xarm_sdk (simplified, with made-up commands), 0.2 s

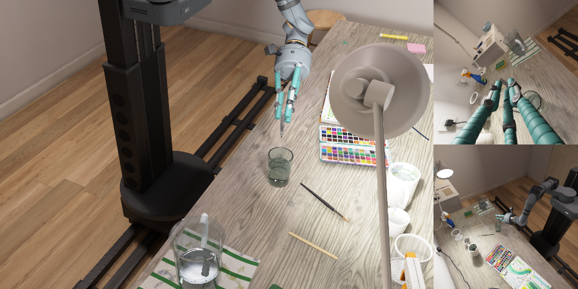R 610 -289 986, 23 -86 -46, -97 -23 -5, 18. Base. Camera 912 -1254 1674, -36 69 -62, 89 46 0
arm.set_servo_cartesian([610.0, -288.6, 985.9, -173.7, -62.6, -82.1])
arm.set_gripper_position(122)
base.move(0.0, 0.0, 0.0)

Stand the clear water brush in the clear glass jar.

arm.set_servo_cartesian([617.5, -318.8, 991.9, -170.7, -70.4, -84.9])
arm.set_gripper_position(116)
